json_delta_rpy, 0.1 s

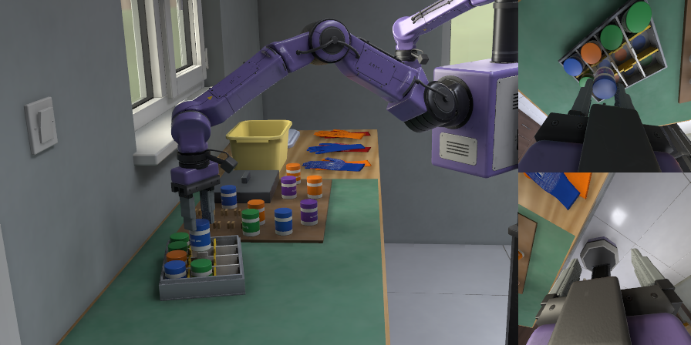R 513 -151 241, 0 0 -100, 0 -100 0, 94. L 226 769 136, -1 0 -100, 25 -97 0, 42. Base. Camera -914 1364 604, 80 -53 -28, -56 -83 -5

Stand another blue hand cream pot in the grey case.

{"left": {"position": {"x": 0.0, "y": -0.1, "z": -14.4}, "rotation": {"roll": -0.2, "pitch": -0.7, "yaw": 0.0}, "grip": 0.34}}
